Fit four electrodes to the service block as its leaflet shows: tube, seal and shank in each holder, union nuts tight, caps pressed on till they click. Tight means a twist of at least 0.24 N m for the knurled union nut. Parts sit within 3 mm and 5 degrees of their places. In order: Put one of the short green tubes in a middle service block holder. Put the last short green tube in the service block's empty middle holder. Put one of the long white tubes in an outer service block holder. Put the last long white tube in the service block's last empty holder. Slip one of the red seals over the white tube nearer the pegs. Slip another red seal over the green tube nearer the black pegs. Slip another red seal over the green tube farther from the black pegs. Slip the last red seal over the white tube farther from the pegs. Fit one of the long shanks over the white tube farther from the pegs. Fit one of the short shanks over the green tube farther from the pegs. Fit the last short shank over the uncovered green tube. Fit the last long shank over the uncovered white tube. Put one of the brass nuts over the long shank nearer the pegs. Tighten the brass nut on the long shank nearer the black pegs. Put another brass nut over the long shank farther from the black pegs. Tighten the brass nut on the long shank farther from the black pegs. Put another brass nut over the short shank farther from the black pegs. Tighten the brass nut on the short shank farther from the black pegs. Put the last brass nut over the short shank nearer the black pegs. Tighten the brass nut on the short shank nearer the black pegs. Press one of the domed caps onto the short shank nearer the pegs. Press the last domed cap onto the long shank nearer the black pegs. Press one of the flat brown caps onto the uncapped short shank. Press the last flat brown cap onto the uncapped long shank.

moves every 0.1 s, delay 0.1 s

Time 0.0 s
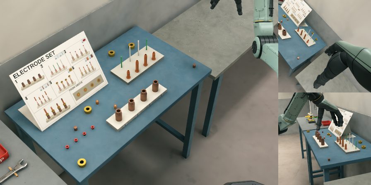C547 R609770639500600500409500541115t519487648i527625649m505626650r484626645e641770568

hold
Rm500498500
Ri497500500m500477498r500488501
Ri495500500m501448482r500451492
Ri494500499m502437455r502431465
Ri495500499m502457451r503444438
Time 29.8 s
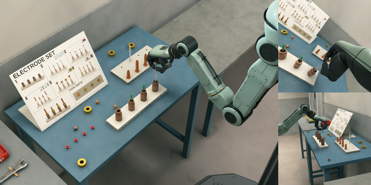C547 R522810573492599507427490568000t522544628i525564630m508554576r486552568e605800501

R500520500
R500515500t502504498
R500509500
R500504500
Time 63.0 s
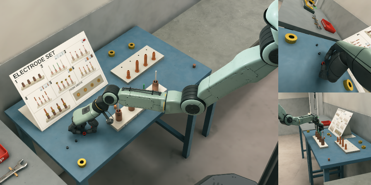C547 R439847506493600499401493488010t522536629i523578631m508552589r486548580e557782500

R501501500i501495500
Rt500501500i501495500
R500500500t500502500i500495500
Rt500502500i500495500
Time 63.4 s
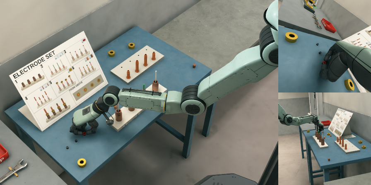C547 R439848506492600499401492488004t522539629i525571631m508552589r486548580e557782500

Rt500499500i499500500
R500499500t500501499i500499499r500500499
R501492500t500503498i500498498m500500497r500500497
R501483502t500505498i501496498m500500496r500500496
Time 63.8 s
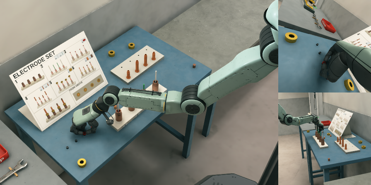C547 R439848506492600499401492488002t522539629i524569631m508552589r486548580e557782500

R504476506500502500500i501496499m500500496r500500496
R508472512500504500500t500502501i500499501m500500503r500500503
R513472520500505500500t500503502i500498502
R518475527499507500500t500503501i500498501
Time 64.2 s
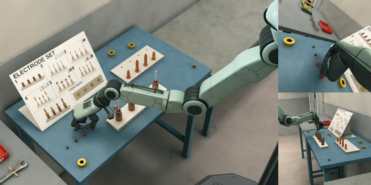C547 R441838509492600500401492491000t522544627i525565629m508552586r486548576e560784500

R523479534499509499500t500504500
R526482539500511499500t500505500i500499500
R528485539500512499500t500501499i500499499
R531486538500512499500t500501499i500497499m500500498r500500498
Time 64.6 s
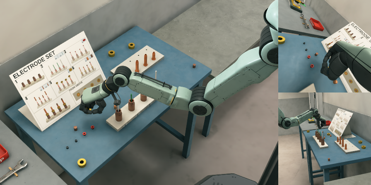C547 R450828523492600500400492504000t522548629i525564631m508552589r486548580e567788504

R534486536501512500500t500501499m500500496r500500496
R538487534501513499500
R541488530500513499500m500500496r500500497
R543487526500512499500r500501497
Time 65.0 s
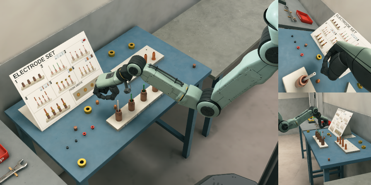C547 R465822539492600502403491523000t522547629i525563631m508553586r486548576e577792505

R546488521500512499500
R547488519500512499500
R547489517500511499500m500500499
R546491516500510499500
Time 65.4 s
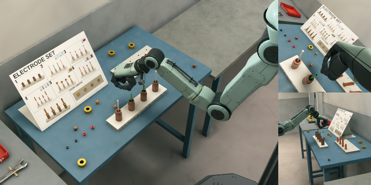C547 R485816550492600503409491541000t522547629i525562631m509553583r486549574e589797504

R541494514500509498500
R534497512500507498500
R524502508500504499500
R515505505500503499500
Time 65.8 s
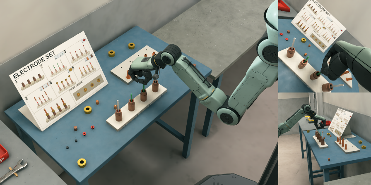C547 R503813556493600504415492552000t522547629i525562631m509553582r486549573e599799501

R506504502
hold
hold
Rt500501499
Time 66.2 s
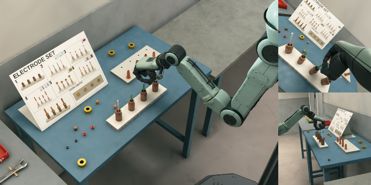C547 R507814557493600504417492555000t522547629i525562631m509553582r486549573e601800500

R500499500
R495497498500499500500t500497500i500503500m499500502r500500501
R486495496500498500500t500491501i499512500r500499504
R474498492500496500500t500487501i498517500m500500503r500499506
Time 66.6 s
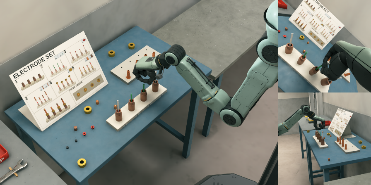C547 R506814557493600504416492554000t522546629i525563631m508553583r486549574e601800500

R463502488500494500500t500489501m500500503
R456506486500492500500t500494500m500500505
R453508485500490501500t500499499
R453510483500488501500t500500499
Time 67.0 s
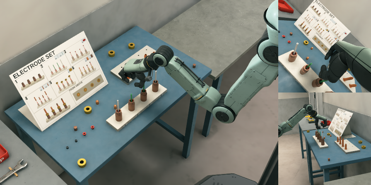C547 R491814552494600503412493546014t522533630i523580631m508552587r486548579e591797503

R454510481500487501500
R456511477500487501500
R458511475500487501500
R460511471500487501500
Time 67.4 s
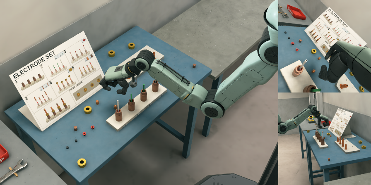C547 R471819543494600502405493529014t522533628i523580631m508552589r486548580e579793506

R462511467500487502500
R466512464500487502500
R470512462500487501500
R472513461500488501500
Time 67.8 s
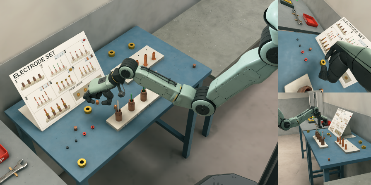C547 R454824529493600501401493509014t522533628i523580631m508552589r486548580e569788505

R474513461499489501500
R478513466499491501500
R482513472500493501500
R488512482500495501500
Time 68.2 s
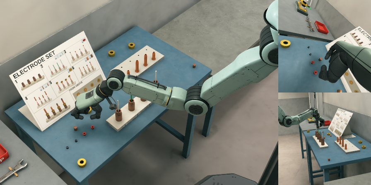C547 R443830512493600499400493493014t522533628i523580631m508552589r486548580e560784501

R494510490
R498506496500499501500
hold
hold
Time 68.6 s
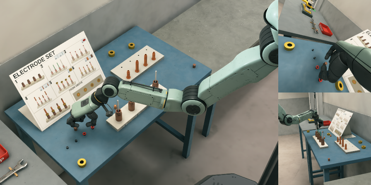C547 R439834507493600500401493488014t522533628i523580631m508552589r486548580e557782500

R501505500
R500511500
R500519500
R500522499
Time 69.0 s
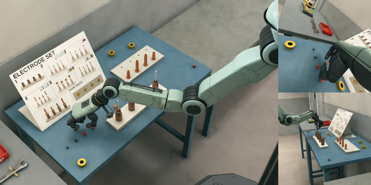C547 R439837506492600499401492488014t522533628i523580631m508552589r486548580e558782500

R500521499
R500517500t500501500i500498500
R500512500t500505500i500495500
R501508500
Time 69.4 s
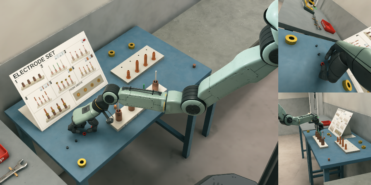C547 R439846506492600499401492488013t522533628i523580631m508552589r486548580e557782500

Ri501495500
Ri501495500
Rt500501500i501495500
Rt500502500i500495500
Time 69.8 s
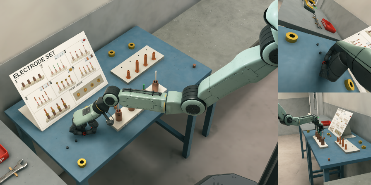C547 R439848506492600499401492488005t522538629i524573631m508552589r486548580e557782500

Rt500502500i500495500
Rt500503500i500495500
R500499500t500500499i500499499
R500492500t501502498i501497497m500500498r500500499
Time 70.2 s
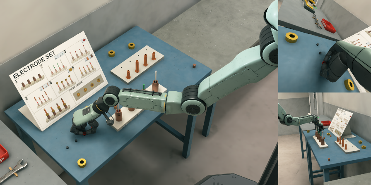C547 R439848506492600499401492488001t522540629i524568632m508552589r486548580e557782500

R501484501t501503498m500500496r500500496
R504476506500502500500t501505498i501495498
R508472512499504500500m500500496r500500496
R513471520500505500500t500506498m500500496r500500497
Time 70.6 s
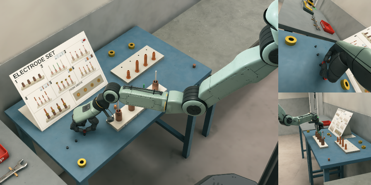C547 R440841507492600500401492489001t523539628i525568630m508553586r486549576e559783500

R518475528500507500500t500507497i501494497m500500496r500500497
R522479534500509499500t500507498m500500496r500501497
R525482539500511499500m500500496r500501497
R528484540500512500500
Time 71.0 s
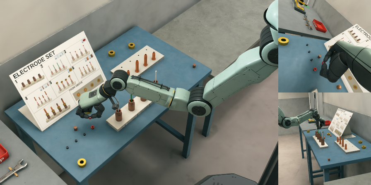C547 R448830519492600500400492500001t522540629i525568631m508553581r486549572e565787502

R532486539500512499500t501507497m500501497r500501497
R535487536500512499500
R537487533500513499500
R541487529500513499500m500501499r500501499
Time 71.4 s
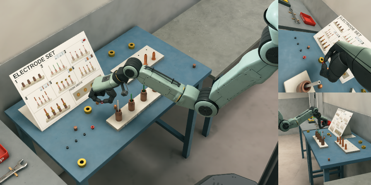C547 R461823536491600501402491518001t522540629i525568631m508554577r486550569e574791505

R543487526500512499500
R545488523500512499500
R547488520501512499500
R547489517501511499500
